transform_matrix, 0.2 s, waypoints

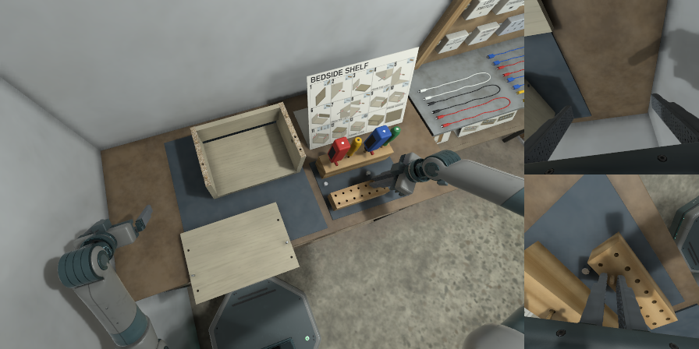R 458 -567 918, 22 22 -95, -71 71 0, 16. L 572 256 1038, 57 0 -82, 0 100 0, 128. Base. Camera 301 -80 1810, 33 -11 -94, -32 -95 0
right matrix: -0.671 -0.709 0.219 0.458 -0.673 0.706 0.222 -0.567 -0.312 0.002 -0.950 0.918; gripper: 0.016
left matrix: -0.819 -0.001 0.574 0.572 -0.003 1.000 -0.003 0.256 -0.574 -0.004 -0.819 1.038; gripper: 0.128
base: 0.000 0.000 0.000

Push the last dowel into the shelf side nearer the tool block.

right matrix: -0.671 -0.709 0.218 0.458 -0.673 0.706 0.223 -0.567 -0.312 0.003 -0.950 0.919; gripper: 0.000
left matrix: -0.819 -0.001 0.573 0.572 -0.003 1.000 -0.003 0.256 -0.573 -0.004 -0.819 1.037
